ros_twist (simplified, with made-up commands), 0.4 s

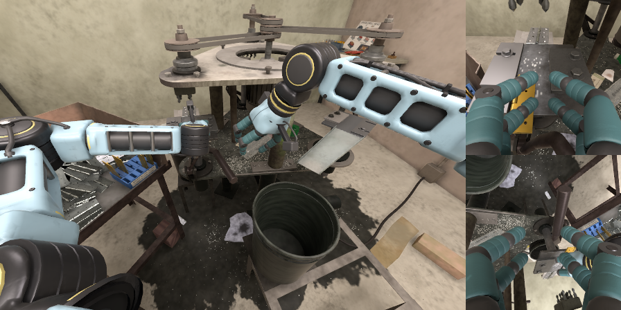R 473 179 298, 9 44 -89, -78 59 21, 39, tips 19 -28 131, 19 28 131, -19 28 131, -19 -28 131. L 541 421 234, 68 61 -41, 67 -75 0, 11, tips 19 14 131, 19 -14 131, -19 -14 131, -19 14 131. Base. Head 29 40. Camera 128 43 572, 67 36 -65, 48 -88 0

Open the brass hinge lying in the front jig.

right_twist: {linear: {x: 0.000, y: 0.000, z: 0.000}, angular: {x: 0.00, y: 0.00, z: 0.00}}
right_gripper: {position: 0.040}
right_thumb: {thumb_x: 0.000, thumb_y: 0.000, thumb_z: 0.000}
right_index: {index_x: 0.000, index_y: 0.000, index_z: 0.000}
right_middle: {middle_x: 0.000, middle_y: 0.000, middle_z: 0.000}
right_ring: {ring_x: 0.000, ring_y: 0.000, ring_z: 0.000}
left_twist: {linear: {x: 0.035, y: 0.000, z: -0.035}, angular: {x: 0.00, y: 0.00, z: 0.00}}
left_gripper: {position: 0.011}
left_thumb: {thumb_x: 0.000, thumb_y: 0.000, thumb_z: 0.000}
left_index: {index_x: 0.000, index_y: 0.000, index_z: 0.000}
left_middle: {middle_x: 0.000, middle_y: 0.000, middle_z: 0.000}
left_ring: {ring_x: 0.000, ring_y: 0.000, ring_z: 0.000}
cmd_vel: {linear: {x: 0.000, y: 0.000}, angular: {z: 0.000}}
head: {pan: 0.00, tilt: 0.00}
